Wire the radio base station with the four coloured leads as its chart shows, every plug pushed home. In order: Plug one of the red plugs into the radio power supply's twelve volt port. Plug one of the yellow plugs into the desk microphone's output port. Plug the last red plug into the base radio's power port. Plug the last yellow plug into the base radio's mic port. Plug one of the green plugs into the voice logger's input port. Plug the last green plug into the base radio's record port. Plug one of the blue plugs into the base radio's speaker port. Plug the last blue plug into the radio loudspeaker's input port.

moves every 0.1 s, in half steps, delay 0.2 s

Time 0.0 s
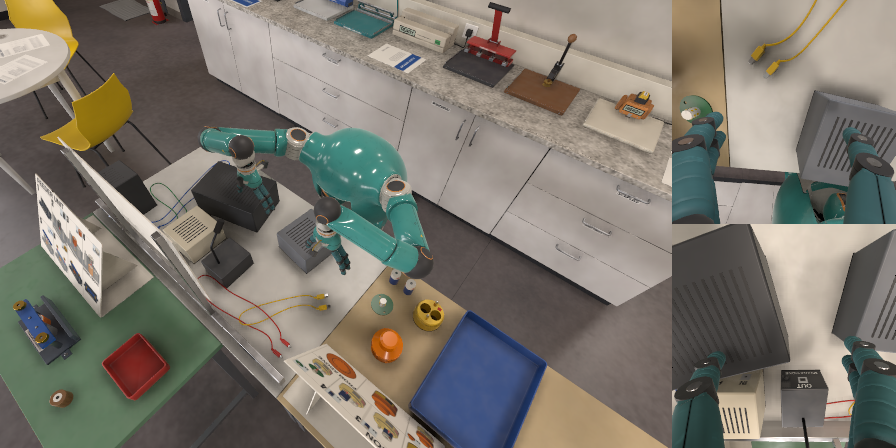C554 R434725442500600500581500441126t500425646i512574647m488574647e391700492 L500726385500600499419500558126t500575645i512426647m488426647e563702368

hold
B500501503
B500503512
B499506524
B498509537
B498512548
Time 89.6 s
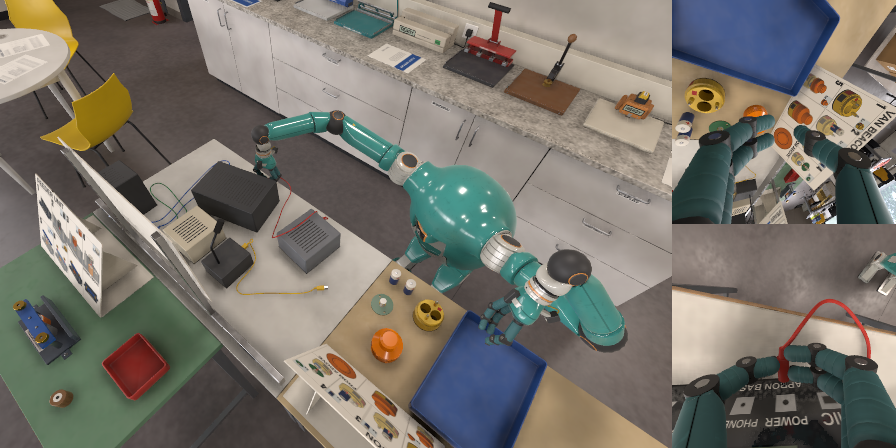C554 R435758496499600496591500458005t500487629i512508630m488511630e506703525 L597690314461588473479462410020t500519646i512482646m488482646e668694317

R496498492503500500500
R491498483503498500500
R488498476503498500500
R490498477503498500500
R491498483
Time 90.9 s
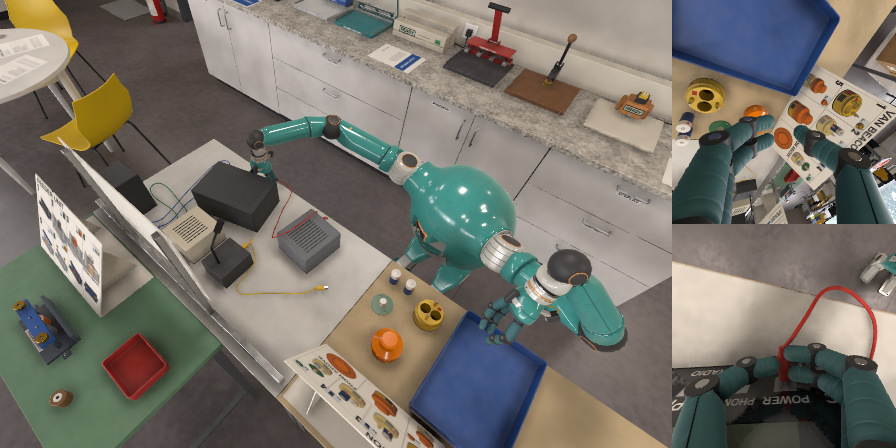C554 R432758490499600499591500459005t500487629i512508630m488511630e502704518 L597690314461588473479462410020t500519646i512482646m488482646e668694317

R496500492
hold
hold
R497500490497500500500
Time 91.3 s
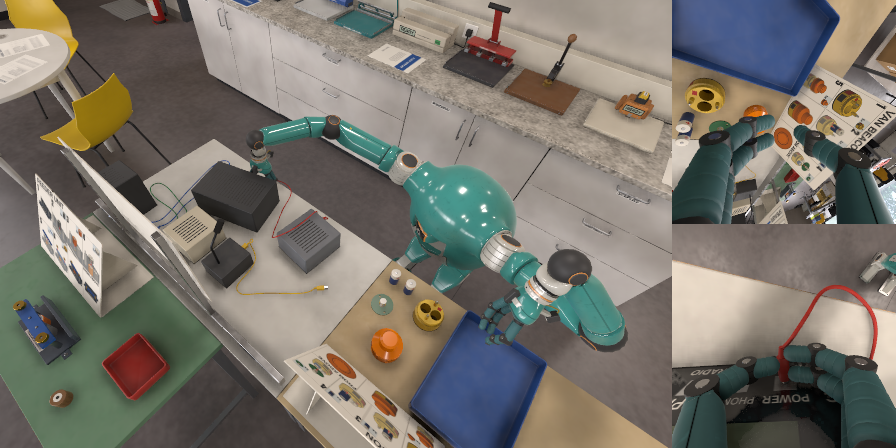C554 R432758489499600499591500459005t500487629i512508630m488511630e502704518 L597690314461588473479462410020t500519646i512482646m488482646e668694317

R495500486496500502500
R494500485496500502500
R495498483496498502500
R495500483496498502500
R496500489
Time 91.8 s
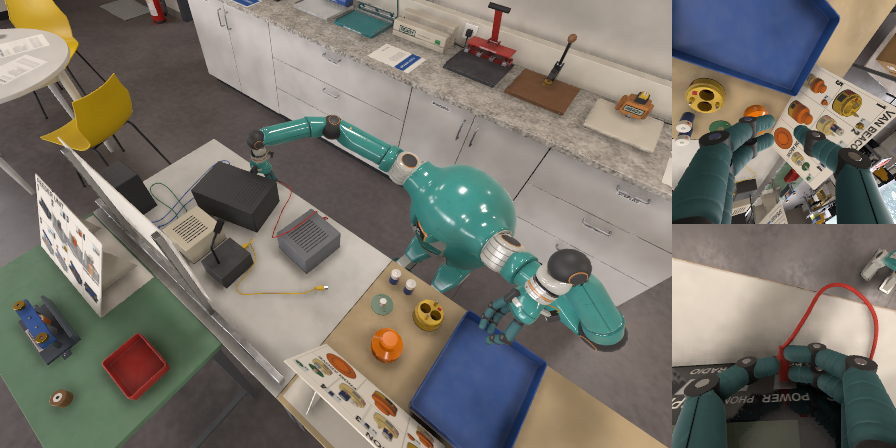C554 R432758489498600497591500459005t500487629i512508630m488511630e502704518 L598690314461588473479462410020t500519646i512482646m488482646e668694317

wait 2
R496500489
R495500486
hold
R497500488
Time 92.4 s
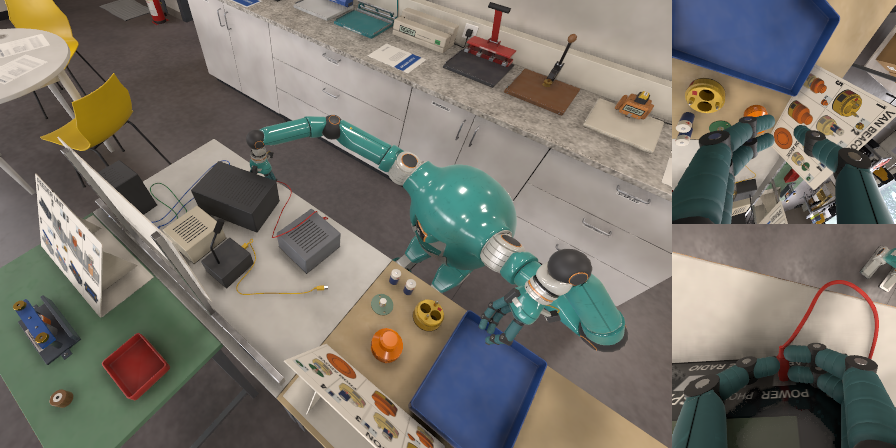C554 R431758488498600496591500459005t500487629i512508630m488511630e502704518 L598690314461588473479462410020t500519646i512482646m488482646e668694317

R498500493
R500500497
R502500501
R503500502
hold
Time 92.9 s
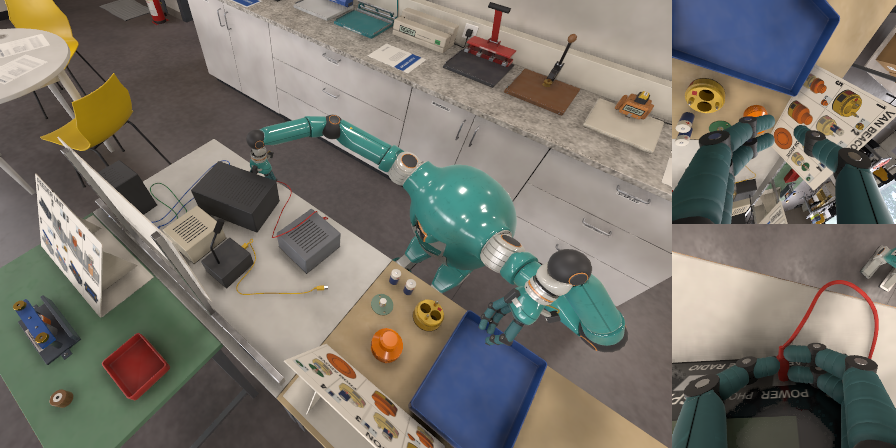C554 R432757488498600495591500460005t500487629i512508630m488511630e502704519 L597690314461588473479462410020t500519646i512482646m488482646e668694317

hold
Rt500505498m500496499
Rt500499501i500503502m500503502
Rt500487506i500516506m500516506
Rt500480507i500526506m500521507
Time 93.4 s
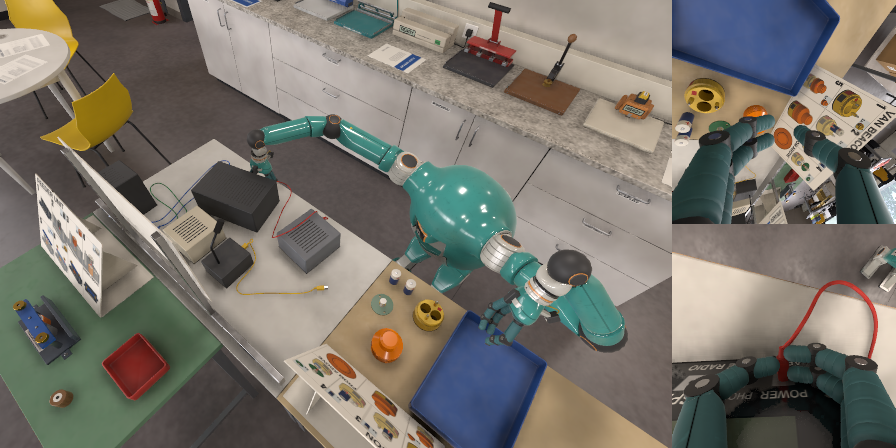C554 R432757488498600495592500460006t500487629i512508630m488511631e502704519 L597690314461588473479462410020t500519646i512482646m488482646e668694317

Rt500477506i500525506m500524506
Rt500485503i500517503
Ri500508502
hold
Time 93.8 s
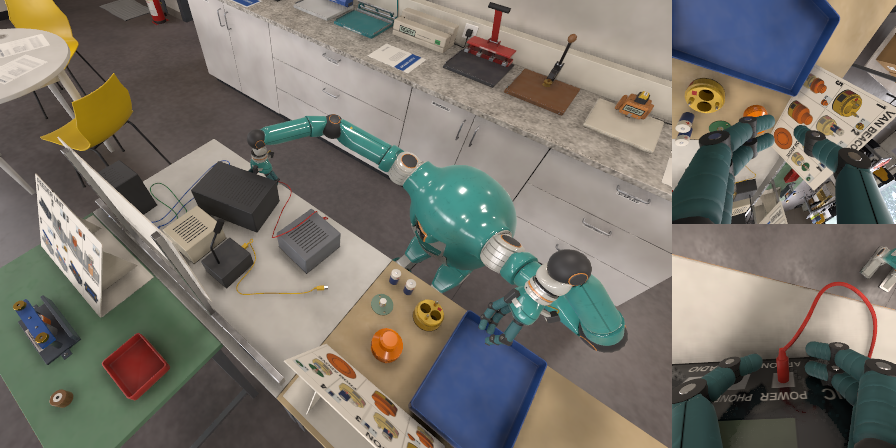C554 R432758489498600495591500460054t500464637i512535638m488535638e502704519 L597690314461588473479462410020t500519646i512482646m488482646e668694317

R499496502m500501500
R500484503
R503472502
R508462503
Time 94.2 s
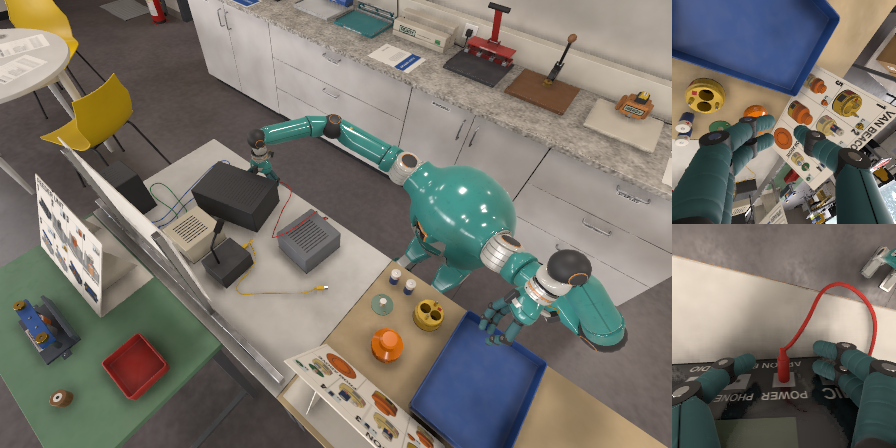C554 R432756489498600495591500460059t500461637i512538639m488538638e502703519 L597690314461588473479462410020t500519646i512482646m488482646e668694317

R510456503500502500500
R516452502500508500500
R520450503500516500500
R523450503500520500500
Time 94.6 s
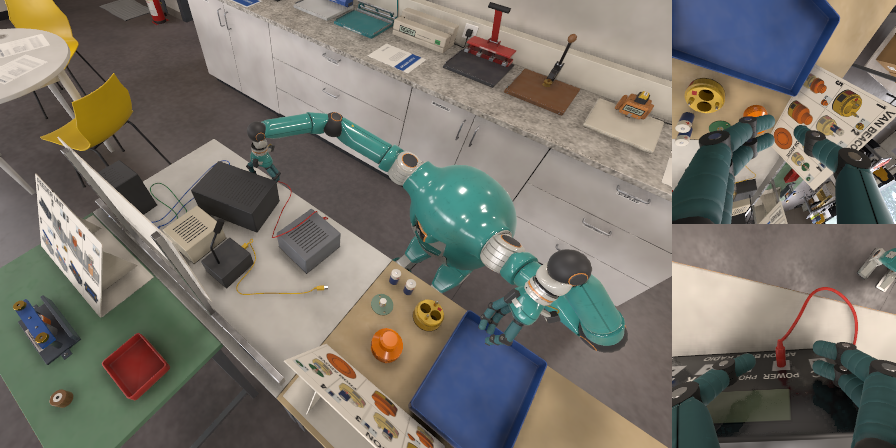C554 R434747489497600495590500457059t500461637i512538639m488538638e504701521 L597690314461588473479462410020t500519646i512482646m488482646e668694317

R526450503500524500500
R528450499500530500500
R532452495500534500500
R538450484498542499500e514482511
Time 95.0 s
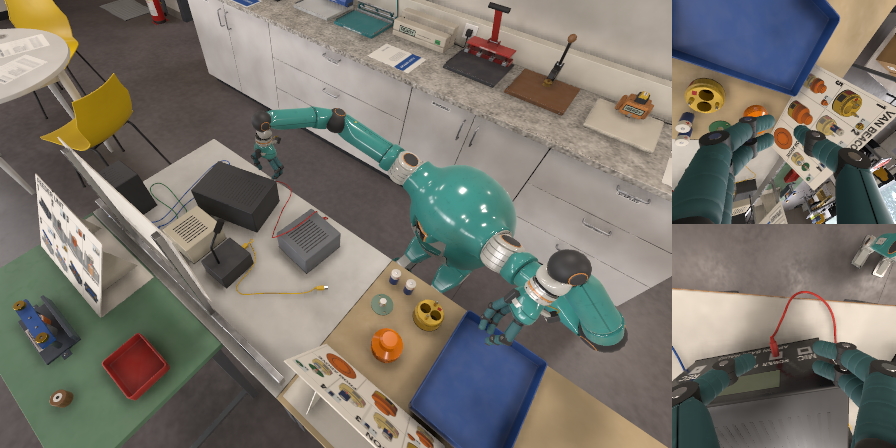C554 R439736490496600496581501441059t500461637i512538639m488538638e506699524 L597690314461588473479462410020t500519646i512482646m488482646e668694317

R543450470498548499500
R550456445500552500500
R554468421500556500500
R555482401498558499500
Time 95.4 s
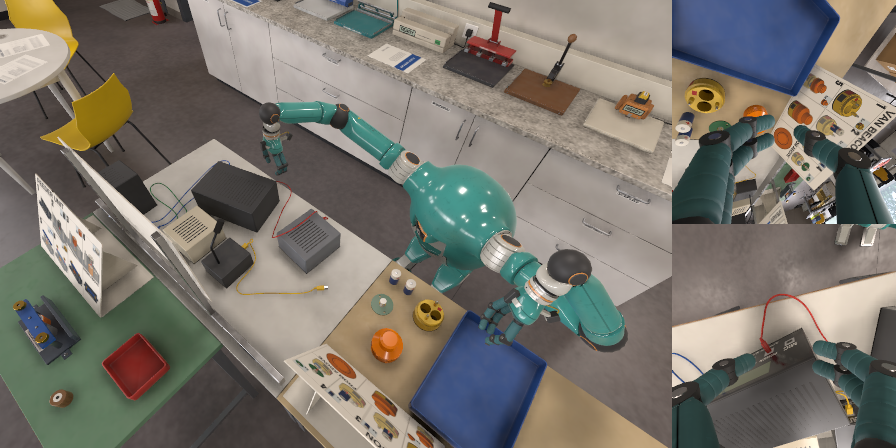C554 R447727485494600497561501420059t500461637i512538639m488538638e508696525 L597690314461588473479462410020t500519646i512482646m488482646e668694317

R551492393498558499500
R542496404500560500500
R537498417499562502500e488478457
R534500425497562500500
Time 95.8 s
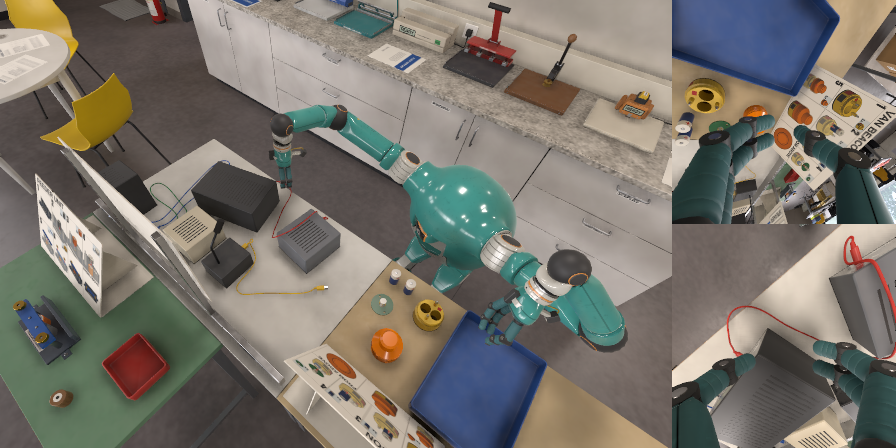C554 R459723462492600500517501401059t500461637i512538639m488538638e505693517 L597690314461588473479462410020t500519646i512482646m488482646e668694317

R531500428497562500500
R530500429500564500500
R529500431500564500500
R529500431499562502500
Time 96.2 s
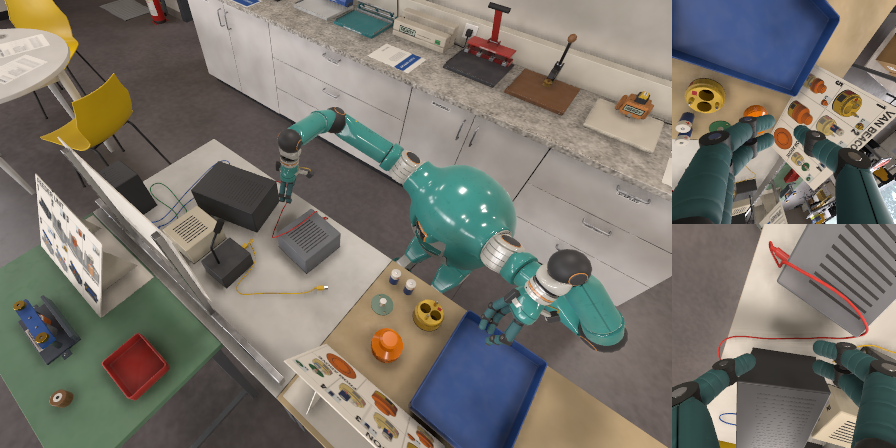C554 R466723446492600503471501404059t500461637i512538639m488538638e503689507 L597690314461588473479462410020t500519646i512482646m488482646e668694317

R529500431499562502500
R529500431502564501500e498480438
R529500431502564501500e501478434
R530500427500562500500e503482431
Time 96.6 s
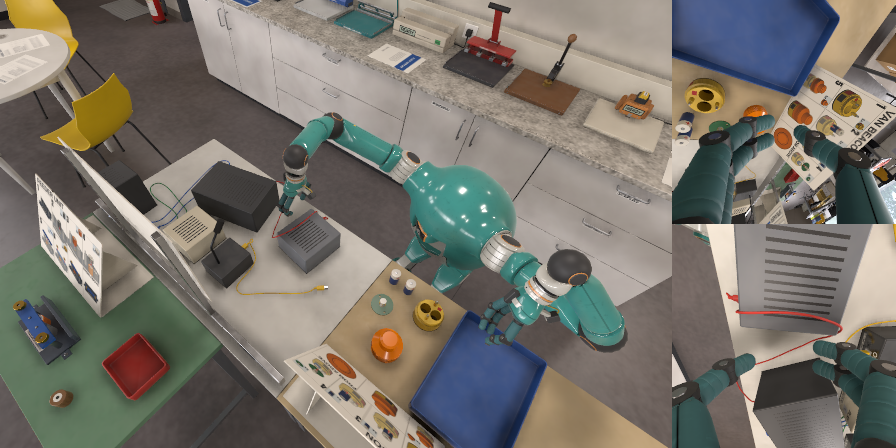C554 R472723431493599507431501428059t500461637i512538639m488538638e501686494 L597690314461588473479462410020t500519646i512482646m488482646e668694317

R532500423500562500500e505486425
R534500425502564501500e508488425
R534500427502564501500e511488427
R529502437500562500500e512492439
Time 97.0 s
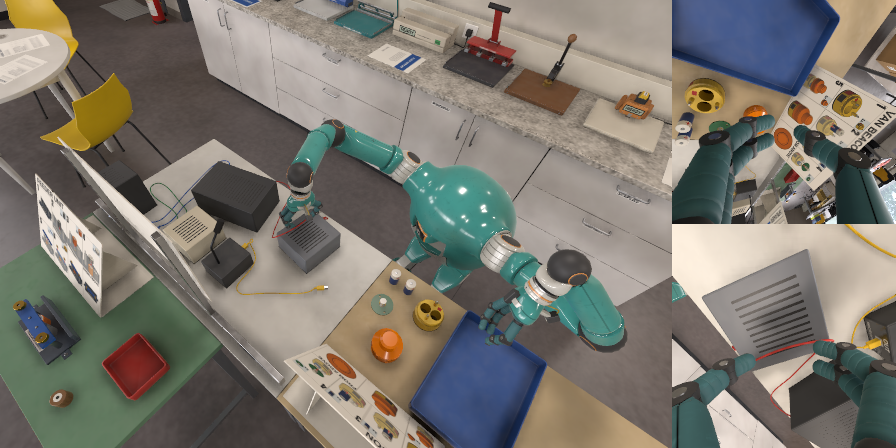C554 R479723415497599511406500467059t500461637i512538639m488538638e502682479 L597690314461588473479462410020t500519646i512482646m488482646e668694317

R525502449500562500500e512494449
R522502456500562500500e512496459
R521502460500562500500e512496461
R522504462500562500500
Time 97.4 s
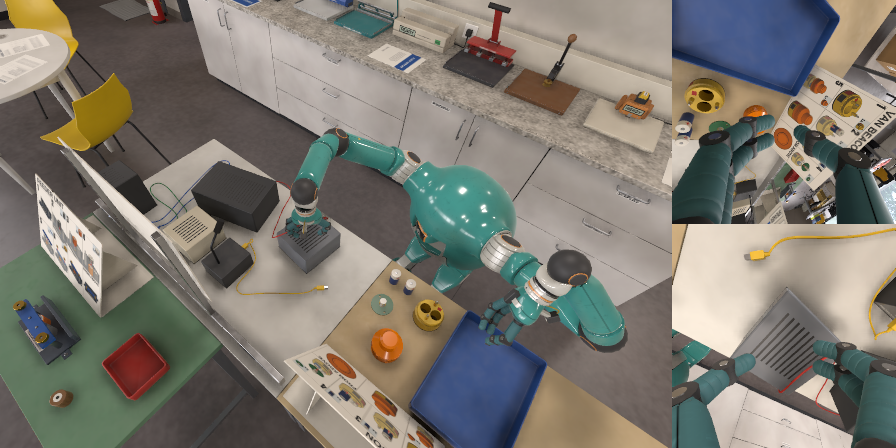C554 R485723403502599512401500513059t500461637i512538639m488538638e505681466 L597690314461588473479462410020t500519646i512482646m488482646e668694317

R524504460500564500500
R523504457501564498500
R523508454503562500500
R520510455503562500500
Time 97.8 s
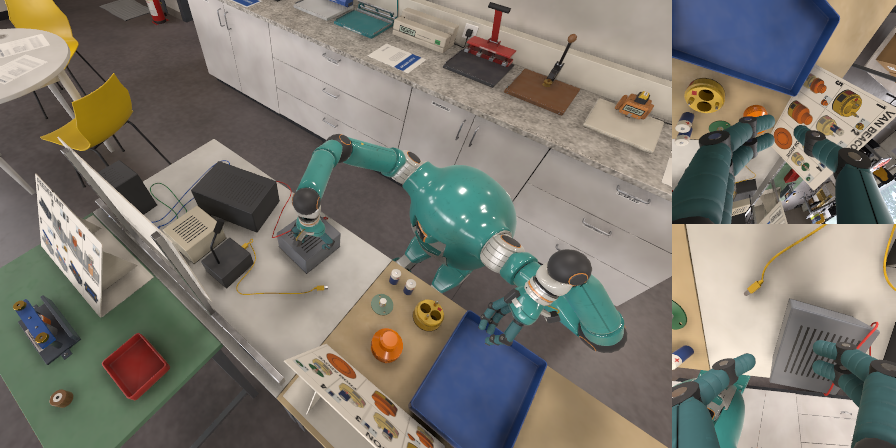C554 R490724395508599511417500556059t500461637i512538639m488538638e507681458 L597690314461588473479462410020t500519646i512482646m488482646e668694317

R518510458501562498500e515500471
R515510461498562499500e511498476
R514510463500562500500e511500476
R512518461501558498500
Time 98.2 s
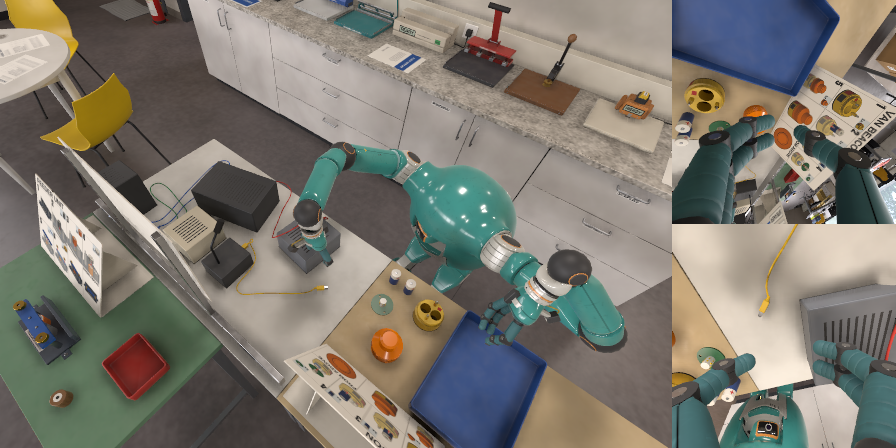C554 R494726385512599507451500587059t500461637i512538639m488538638e510681451 L597690314461588473479462410020t500519646i512482646m488482646e668694317

R512524461500550497500
R509530472498530499500
R505532484
R502522494
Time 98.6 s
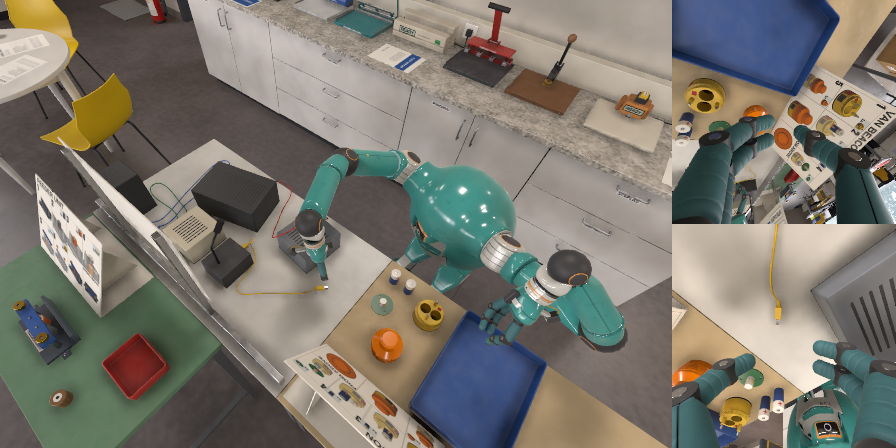C554 R497731378515599503484500599059t500461637i512538639m488538638e511683447 L597690314461588473479462410020t500519646i512482646m488482646e668694317

hold
hold
hold
hold
Rt500498502i500502501m500502501
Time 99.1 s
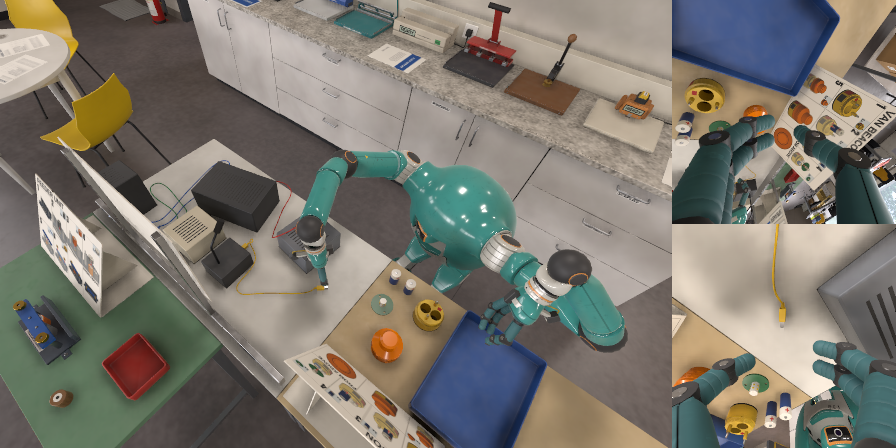C554 R497734377515599502484500599060t500461638i512538639m488538639e511684446 L597690314461588473479462410020t500519646i512482646m488482646e668694317

Rt500489507i500510506m500510506
Rt500476509i500520508m500520508
Rt500471506i500526507m500526507
Rt500477502i500522503m500521503
Rm500512501
Rt500494499i500508499m500508499
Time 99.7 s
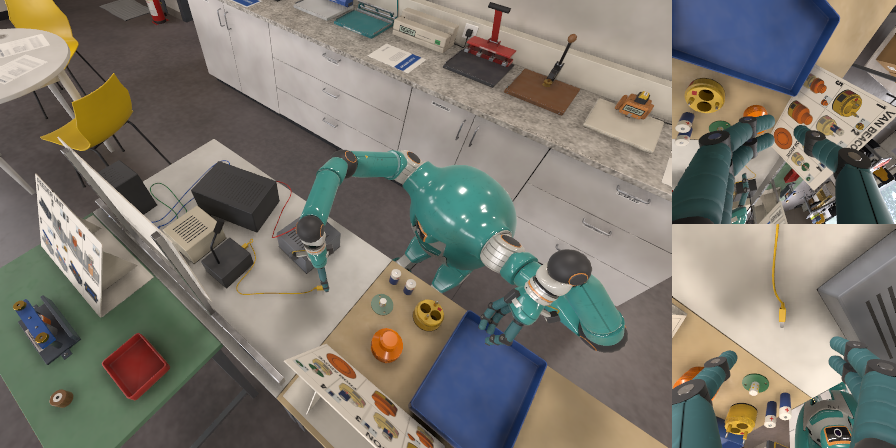C554 R497734377515599502484500599119t500430646i512566648m488566647e511684446 L597690314461588473479462410020t500519646i512482646m488482646e668694317

hold
hold
Rt500509500i500491500m500491500
Rt500513500i500488500m500488500
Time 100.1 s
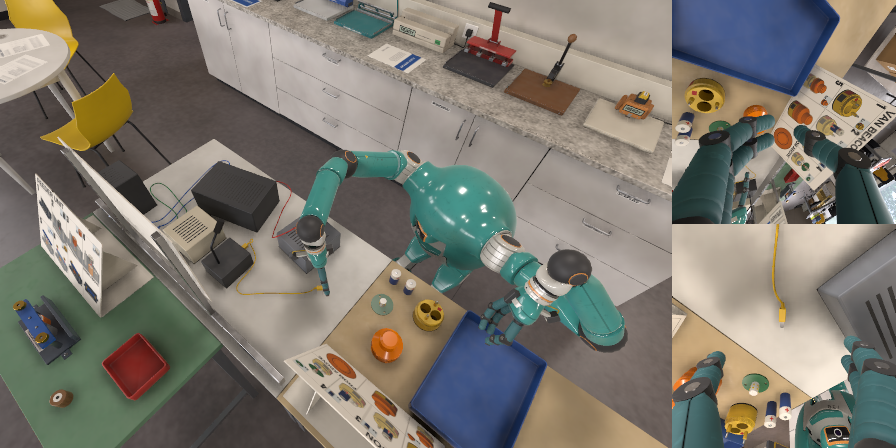C554 R497734377515599502484500599126t500425645i512574647m488573647e511684446 L597690314461588473479462410020t500519646i512482646m488482646e668694317

Rt500512500i500489500m500489500
Rt500508499i500490499m500489499
Rt500506500i500489500m500489500
Rt500506500i500489500m500489500
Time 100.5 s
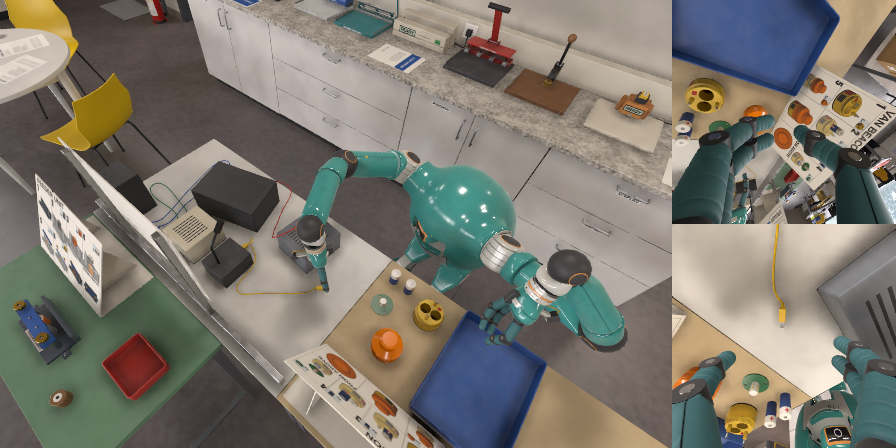C554 R497734377515599502484500599103t500439646i512559647m488559647e511684446 L597690314461588473479462410020t500519646i512482646m488482646e668694317

Rt500506500i500488500m500488500
Rt500507500i500489500m500488500
Rt500508500i500489500m500488500
Rt500509500i500488500m500488500
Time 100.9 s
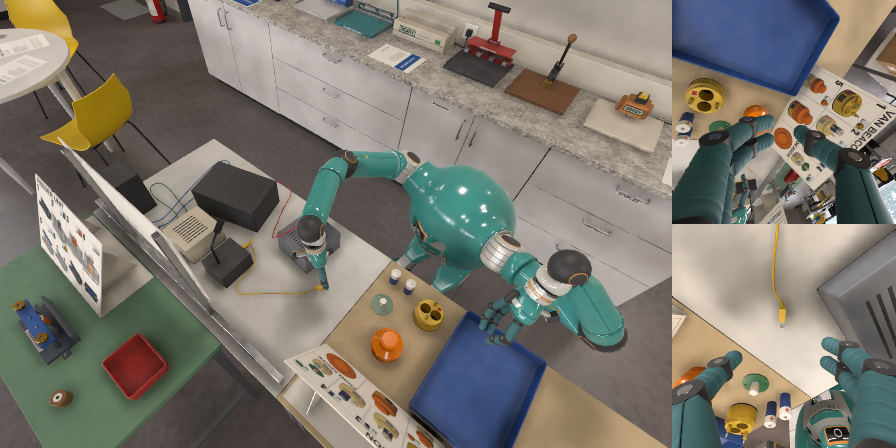C554 R497734377515599502484500599082t500446646i512545647m488545647e511684446 L597690314461588473479462410020t500519646i512482646m488482646e668694317

Rt500509500i500488500m500488500
Rt500509500i500488500m500488500
Rt500509500i500488500m500488500
Rt500511500i500488500m500489500
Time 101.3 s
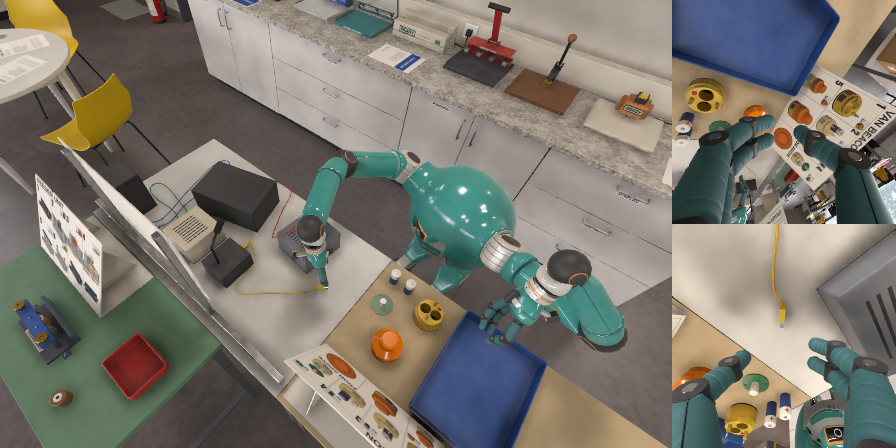C554 R497734377515599502484500599057t500457646i512532647m488530647e511684446 L597690314461588473479462410020t500519646i512482646m488482646e668694317

Rt500512500i500494500m500495500
Rt500512500i500495500m500496500
Rt500512500
Rt500503499i500496499m500496499
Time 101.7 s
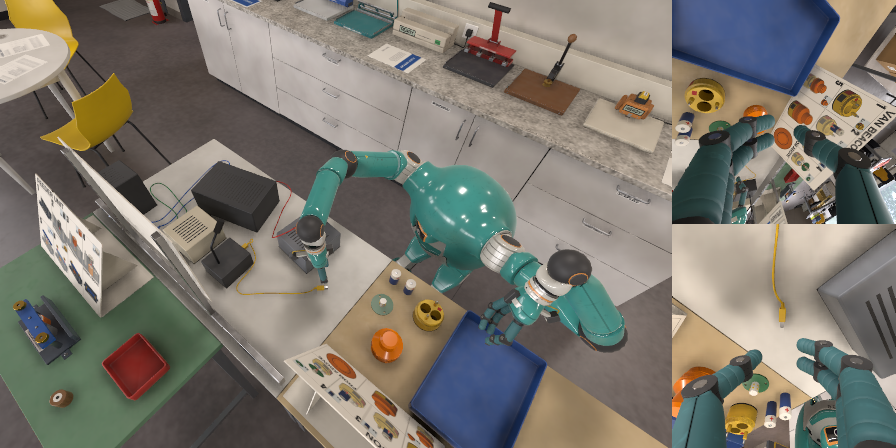C554 R497734377515599502484500599034t500471646i512521647m488521647e511684446 L597690314461588473479462410020t500519646i512482646m488482646e668694317

Rt500503500i500499500m500499500
Rt500503499i500498499m500498499
Rt500507498i500496499m500496499
Rt500501500i500500499m500500501
R500510500t500502500i500499500m500499500
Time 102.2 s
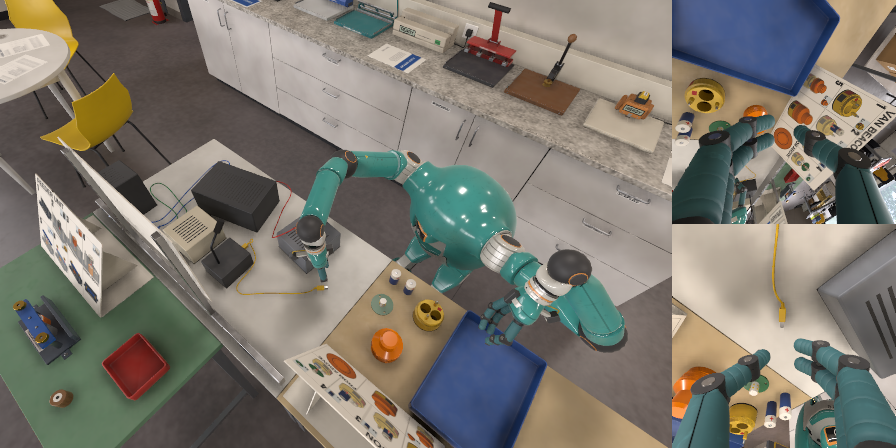C554 R497734377515599502484500599024t500478645i512518646m488518646e511684446 L597690314461588473479462410020t500519646i512482646m488482646e668694317

R500532500t500499501i500503501m500503501
R500550500m500502500
R501554498e489514504
R501548498
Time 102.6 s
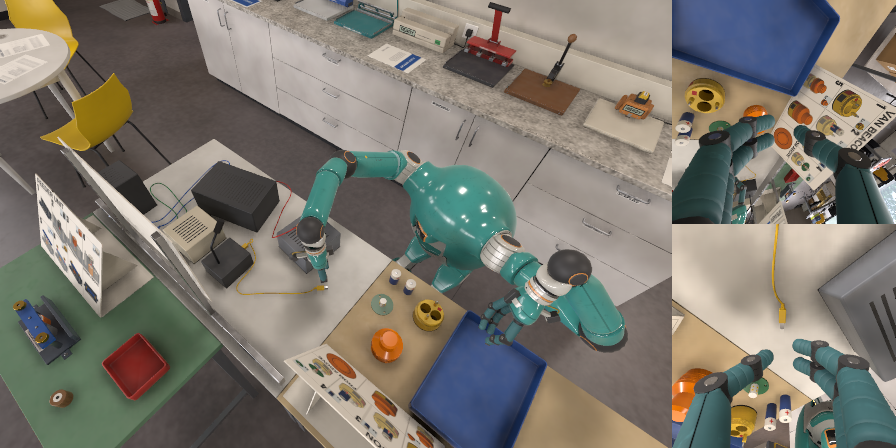C554 R497738377515599502484500599022t500480645i512518646m488518647e509686447 L597690314461588473479462410020t500519646i512482646m488482646e668694317

R501538498
R500528500
hold
hold
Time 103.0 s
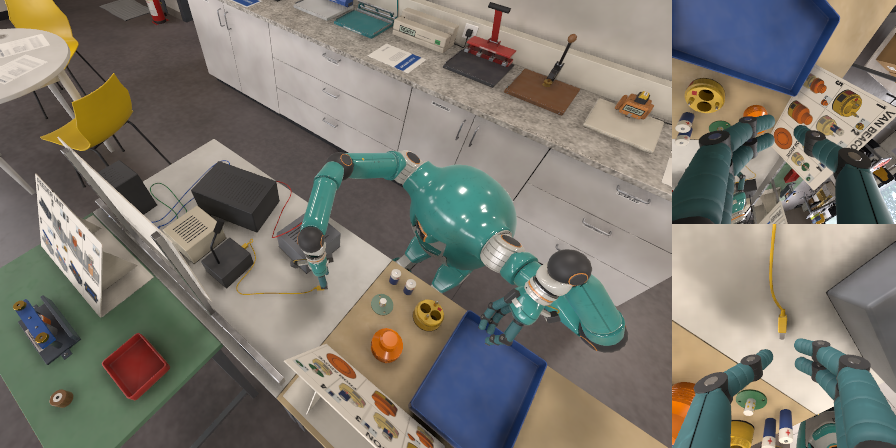C554 R497748377515599502484500599023t500479645i512519647m488519647e507689448 L597690314461588473479462410020t500519646i512482646m488482646e668694317

hold
hold
hold
R490520500500506500500
R481542498500512500500
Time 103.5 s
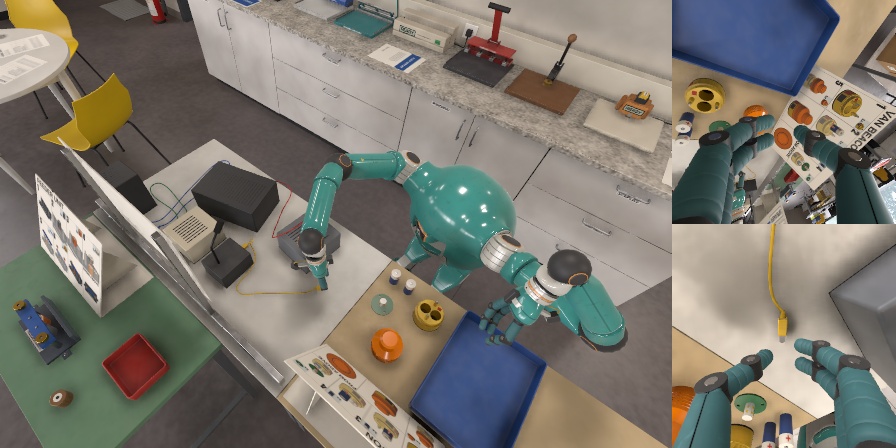C554 R497749377515599502484500599023t500479645i512519647m488519647e507689448 L597690314461588473479462410020t500519646i512482646m488482646e668694317

R478554496500514500500
R482552496500512500500
R490544497
R496532499
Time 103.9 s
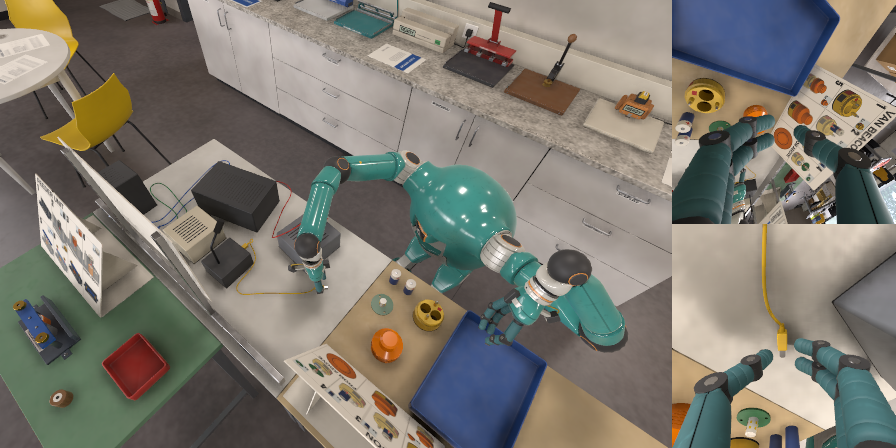C554 R494757376515599501492500600023t500479645i512519647m488519647e505695447 L597690314461588473479462410020t500519646i512482646m488482646e668694317

R498518499
hold
R500510500500500500500
hold
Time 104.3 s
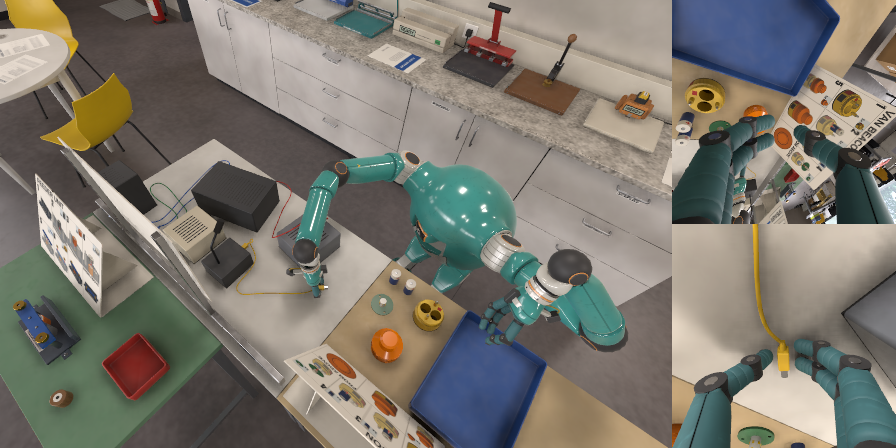C554 R493762376515599501494500600023t500479645i512519646m488519647e505696447 L598690314461588473479462410020t500519646i512482646m488482646e668694317

Ri500501502
Rt500504500i500499502m500496500
R498508499i500498501m500495500
R498506499t500505500i500497501m500495500
R498504499t500505500i500496501m500495500
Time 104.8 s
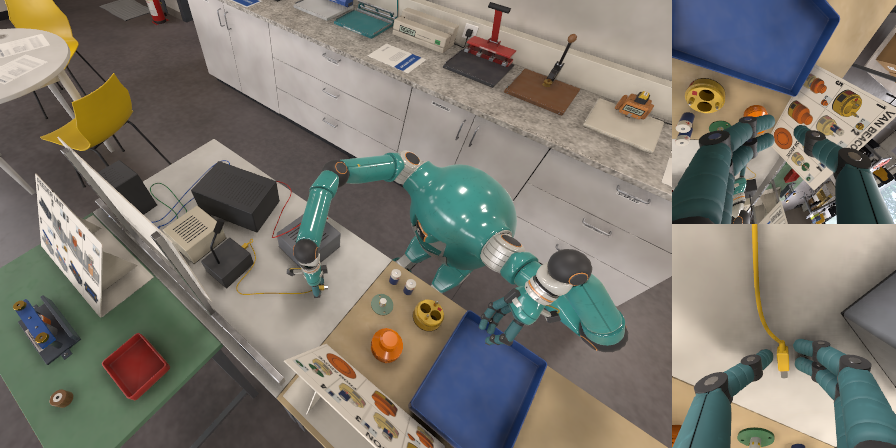C554 R493762376514599501494500600020t500481645i512518646m488518647e505696447 L598690314461588473479462410020t500519646i512482646m488482646e668694317

Rt500504500m500495500
R498504499t500505500i500495500m500495500
R498502499t500499500i500495500m500499500
Rt500499500i500495500
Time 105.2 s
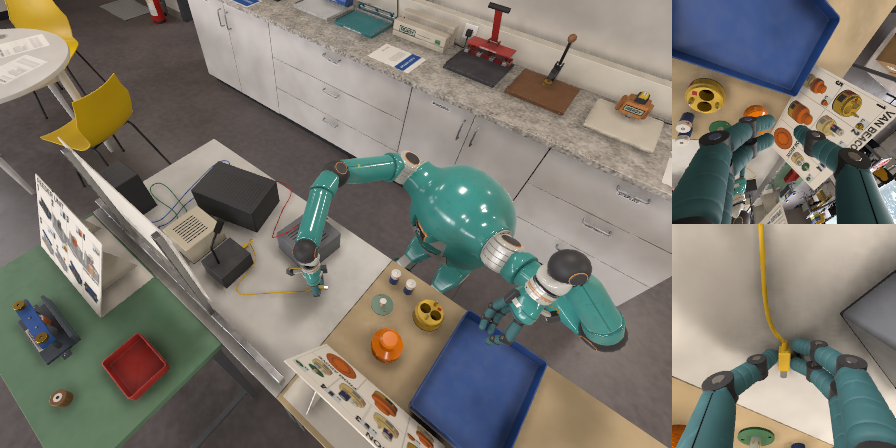C554 R492761376514599501494500600012t500486645i512516647m488513647e505696447 L598690314461588473479462410020t500519646i512482646m488482646e668694317

R501502498i500495500
Ri500495500
Ri500495500
Rt500509496i500495497m500493497
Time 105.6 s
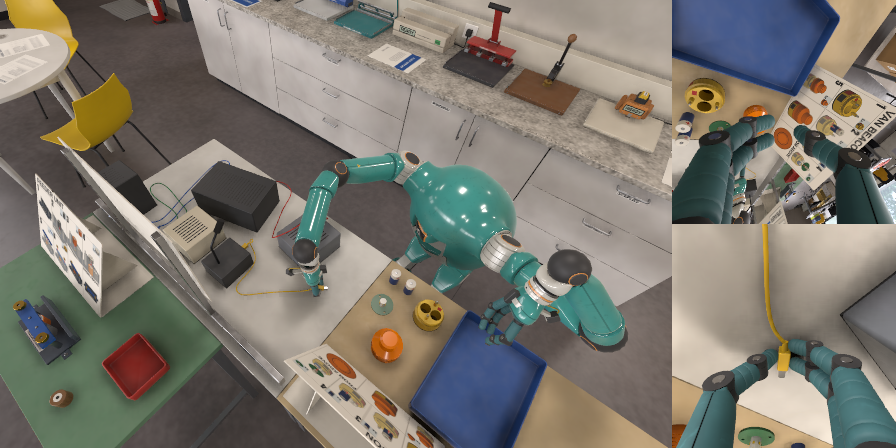C554 R492761376514599501494500600010t500485646i512512647m488513647e505696447 L597690314461588473479462410020t500519646i512482646m488482646e668694317

Rt500518492i500489494m500486494
Rt500524488i500484492m500482492
Rt500520490i500485493m500484493
Rt500515493i500489496m500487495
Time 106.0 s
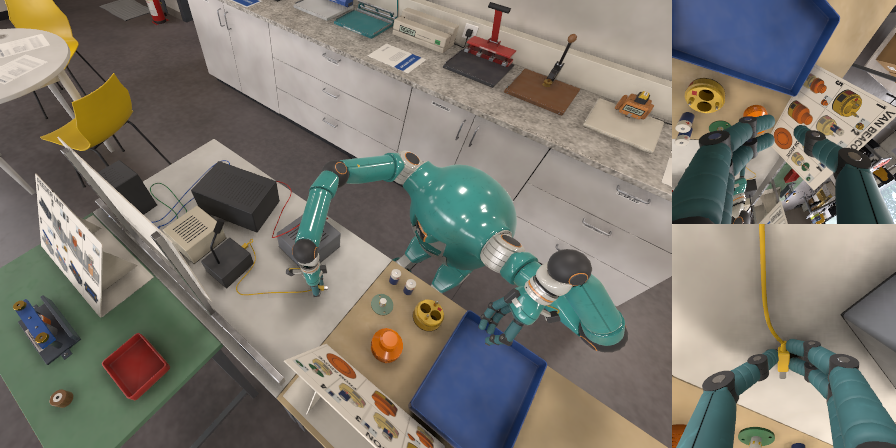C554 R492762376515599501494500600006t500487645i512510646m488511646e505696447 L597690314461588473479462410020t500519646i512482646m488482646e668694317

hold
R500498500
R499484502t500516493i500488495m500486494
R499466504t500515493m500487494
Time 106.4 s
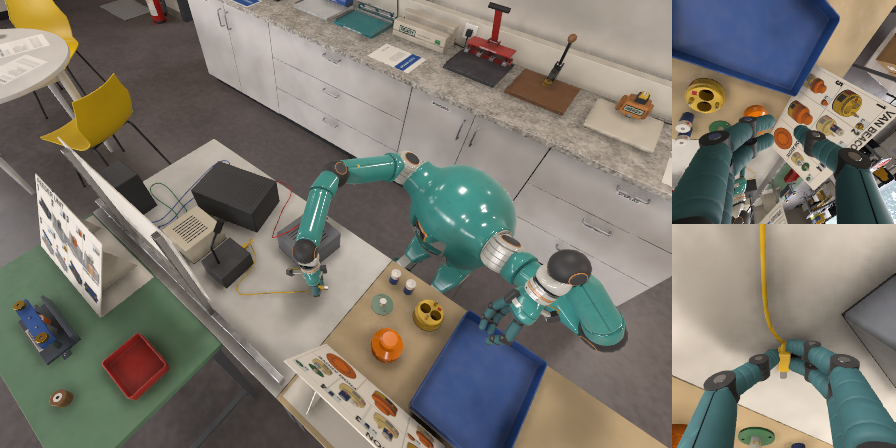C554 R492762376515599501494500600006t500488645i512510646m488512647e505696447 L597690314461588473479462410020t500519646i512482646m488482646e668694317

R497448510500494500500
R492440517500488500500
R488436521499474502500
R487438526499462502500
